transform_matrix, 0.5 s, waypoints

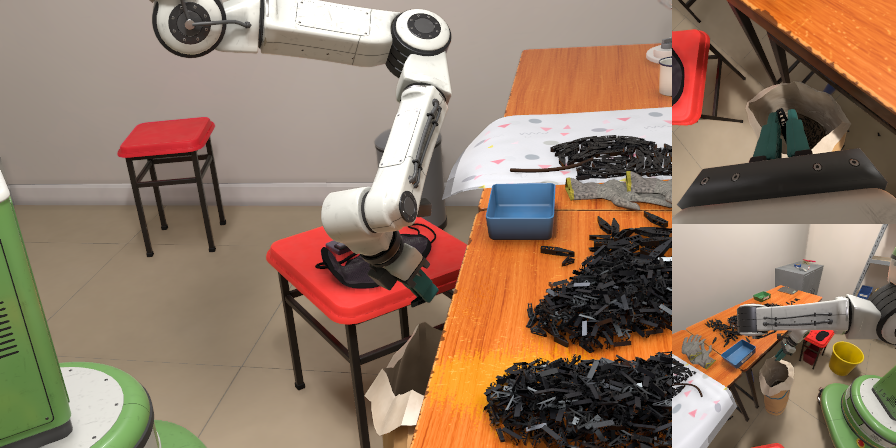R 567 -267 656, 56 12 -82, 19 -98 -1, 13. Camera -49 -1388 1370, 35 84 -41, 89 -43 -11
matrix: 0.804 0.188 0.564 0.567 0.147 -0.982 0.118 -0.267 0.576 -0.012 -0.818 0.656; gripper: 0.013

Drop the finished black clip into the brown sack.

matrix: 0.819 -0.159 0.552 0.558 -0.134 -0.987 -0.086 -0.270 0.558 -0.004 -0.830 0.536; gripper: 0.010
